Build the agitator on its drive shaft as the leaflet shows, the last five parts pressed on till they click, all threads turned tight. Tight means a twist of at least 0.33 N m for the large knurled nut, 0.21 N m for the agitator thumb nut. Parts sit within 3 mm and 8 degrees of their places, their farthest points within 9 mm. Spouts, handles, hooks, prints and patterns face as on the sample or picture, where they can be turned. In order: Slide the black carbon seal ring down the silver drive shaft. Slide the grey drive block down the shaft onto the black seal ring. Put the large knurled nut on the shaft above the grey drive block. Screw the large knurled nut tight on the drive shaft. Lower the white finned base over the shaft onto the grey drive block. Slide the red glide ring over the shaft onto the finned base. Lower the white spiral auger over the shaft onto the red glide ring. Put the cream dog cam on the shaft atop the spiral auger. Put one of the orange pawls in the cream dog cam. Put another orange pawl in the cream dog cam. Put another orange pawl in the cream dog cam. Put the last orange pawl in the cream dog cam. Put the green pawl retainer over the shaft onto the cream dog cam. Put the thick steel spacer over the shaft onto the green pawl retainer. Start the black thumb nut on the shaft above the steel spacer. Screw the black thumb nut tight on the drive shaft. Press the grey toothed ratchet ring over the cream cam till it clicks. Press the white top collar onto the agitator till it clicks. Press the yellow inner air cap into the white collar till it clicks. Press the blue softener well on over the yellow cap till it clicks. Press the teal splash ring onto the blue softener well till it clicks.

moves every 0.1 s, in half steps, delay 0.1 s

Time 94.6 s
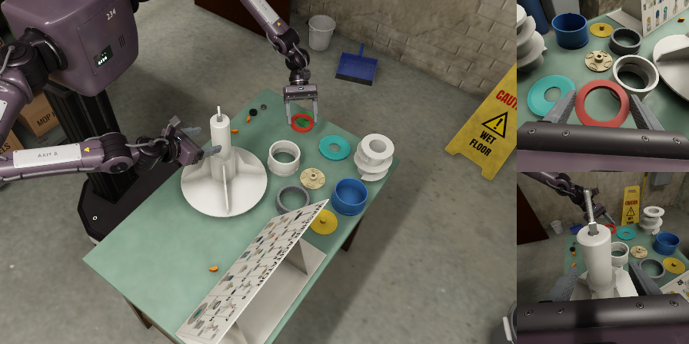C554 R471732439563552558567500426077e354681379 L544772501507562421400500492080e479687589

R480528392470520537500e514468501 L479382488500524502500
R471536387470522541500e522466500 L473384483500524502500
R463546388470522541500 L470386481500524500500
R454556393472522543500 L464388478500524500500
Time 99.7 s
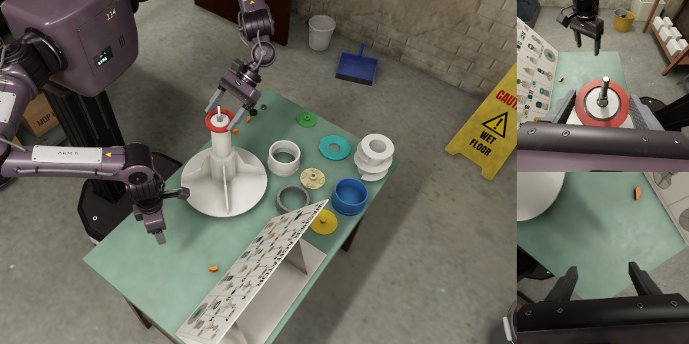C554 R439765390500600501529501404077e369672380 L478724453444561444429500571080e486665565

hold
L500508502
L500520502e503502492
L500534504
L498540504
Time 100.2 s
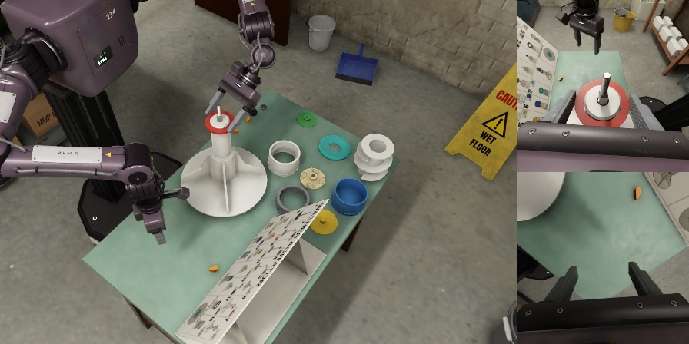C554 R439765390500600501529501404077e369672380 L478727453444561444429500571080e487666564

L500544504
L500546502
L500546504
L500544504
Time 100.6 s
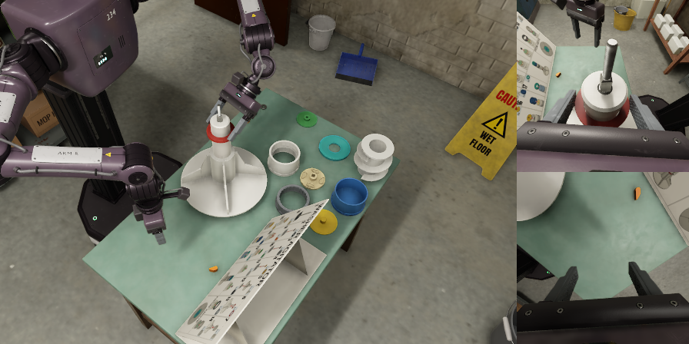C554 R439765390500600501529501404077e369672380 L478737453444561444430500571080e488670563

L500546504
L500546504
L500544502
L500542502e504514482
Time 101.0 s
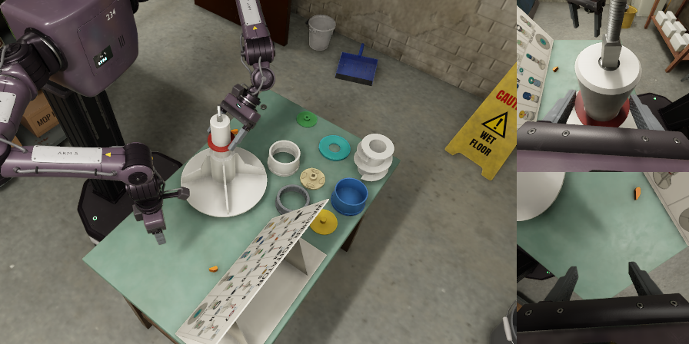C554 R439765390500600501529501404077e369672380 L478748453444561444429500571080e488675561

L500536504
L498528504
L500520504
L500514504
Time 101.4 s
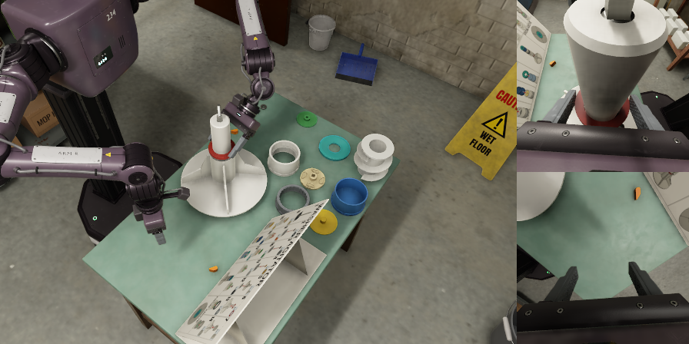C554 R439765390500600501529501404077e369672380 L477755453444561444429500571080e489678559

hold
hold
L500500504
hold
L500500502500500500512
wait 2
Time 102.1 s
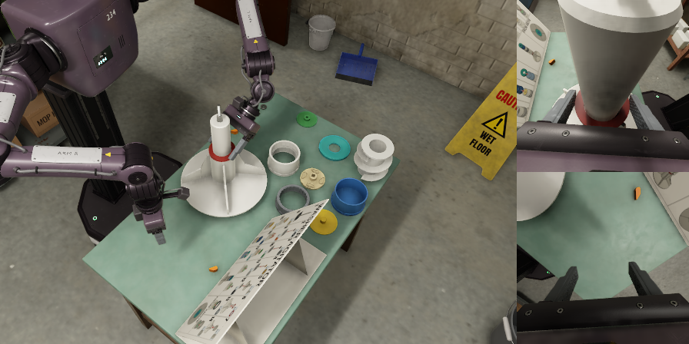C554 R439765390500600501529501404077e369672380 L478757453444561444429500571080e489678558

hold
hold
hold
L498496504
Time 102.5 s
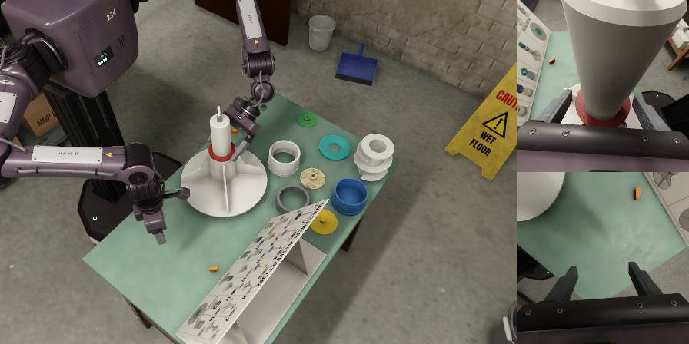C554 R439765390500600501529501404077e369672380 L478757453444561444429500571092e489678558

L505488511
L514478517
L525464531
L534454541502500498500
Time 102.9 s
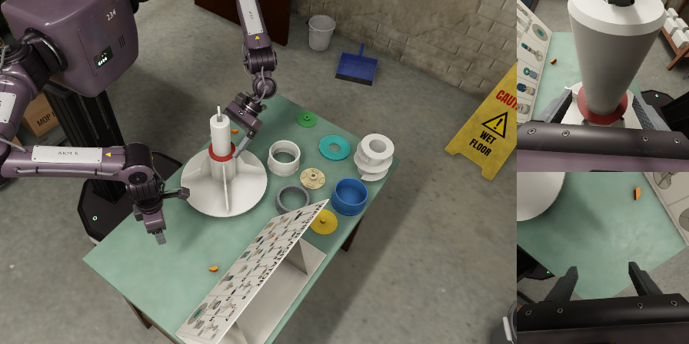C554 R439765390500600501529501404077e369672380 L481752456444561444429500571092e488676562

L535460552507500493500
L531476555513500487500
L526498561520500482500e491452509
L523516569527500474500
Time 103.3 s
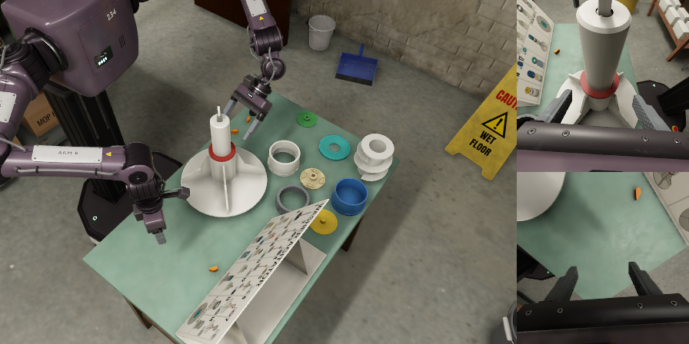C554 R439765390500600501529501404077e369672380 L489747468451571450429500570092e486666568

L526532583533500467500e491464507
L531542597540500462500e495486510
L534548606544500458500e497498508
L534548606544502458500e500502502
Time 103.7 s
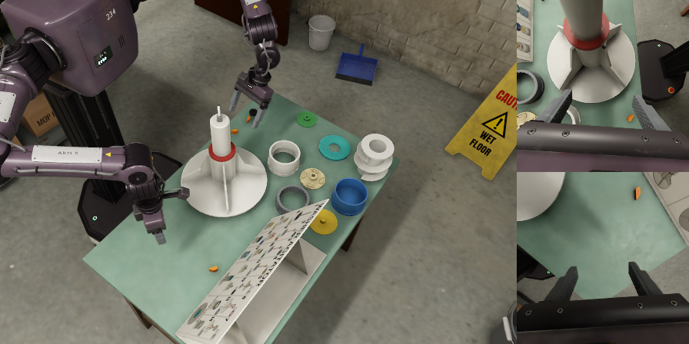C554 R439765390500600501529501404077e369672380 L496756489475593474429500570092e484662571

L529542591540502464500e503502494
L523534573531500469500e505510492
L515522552522500478500e505512492
L509512531513500487500e503504490
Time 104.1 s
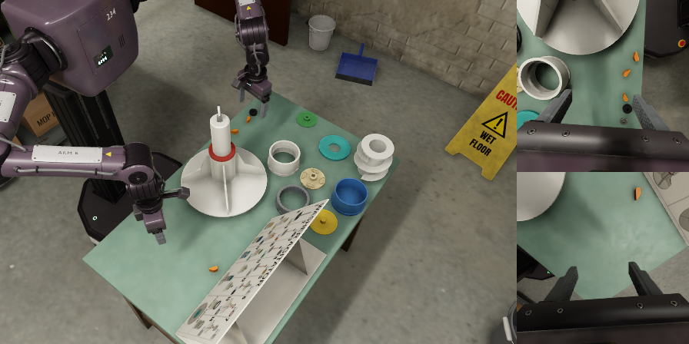C554 R439765390500600501529501404077e369672380 L502764505497600497429500571092e485663572

L505506515507500495500
L500500504
hold
hold
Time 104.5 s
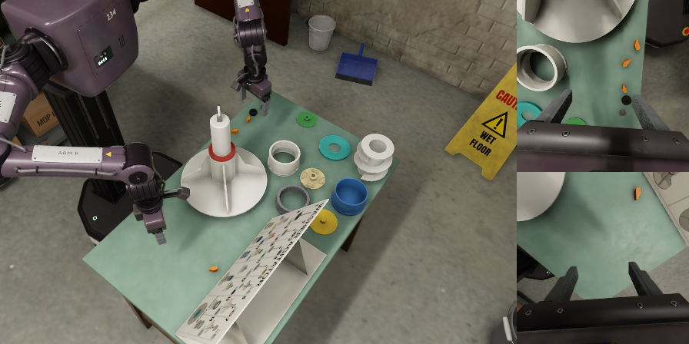C554 R439765390500600501529501404077e369672380 L502764507500600500429500571092e485663571

hold
hold
L498500500
L498502500
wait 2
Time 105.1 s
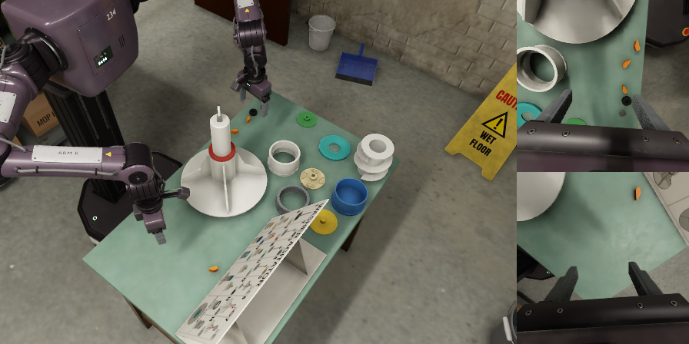C554 R439765390500600501529501404077e369672380 L502765506499600500429500571092e485663571

L498498502
hold
B503503500
B511511500
B523521500
B533530500
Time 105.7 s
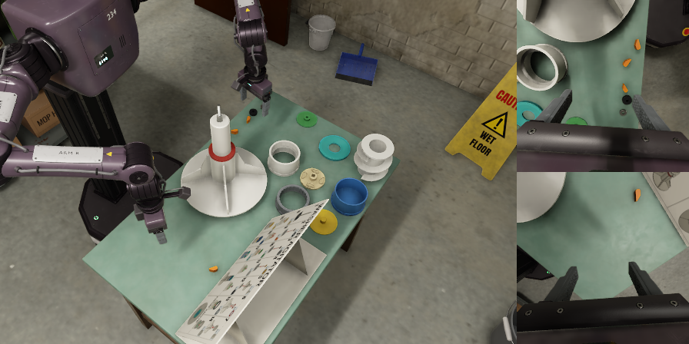C554 R442765391501600501529501404077e376672382 L505764507500600500429500571092e491663573

B538535500
L504502504500500500500 B538535500
B533531500
B525523500
